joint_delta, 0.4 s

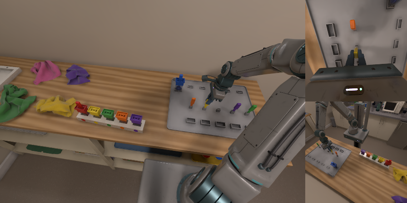R joints 39 35 33 111 -16 40 -88, 522 -72 950, 1 15 -99, 100 -1 0, 11. Torso joints 570. Base. Camera -2 161 1573, 60 9 -79, 15 -99 0

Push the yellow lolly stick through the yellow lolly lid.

R506488507498508517496489 B500500500
